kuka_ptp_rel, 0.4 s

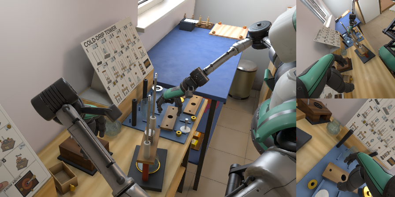R joints 103 70 -123 125 37 -51 73, 453 -232 861, 0 -3 -100, 100 8 0, 67, tips 15 6 124, 24 88 126, 6 88 125, -10 40 66, -21 40 60. L joints 72 60 -39 87 106 -97 -50, 490 298 1100, 0 0 -100, -21 98 0, 66, tips 15 -6 124, 24 -86 125, 6 -87 126, -10 -40 66, -21 -39 60. Torso joints 270. Base. Camera 186 704 1565, 31 -78 -55, -92 -40 4

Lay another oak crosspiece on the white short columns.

R: PTP_REL {A1 -3.35, A2 0.68, A3 0.02, A4 -3.26, A5 -2.15, A6 3.57, A7 -3.57}
R: GRIP(67.9)
R: SET_ring({ring_x 0.0, ring_y 1.1, ring_z 0.0})
R: SET_little({little_x -0.2, little_y -1.1, little_z -0.1})
L: PTP_REL {A1 0.15, A2 0.01, A3 0.05, A4 0.09, A5 0.04, A6 -0.09, A7 0.14}
SET_torso({t1 -0.9})
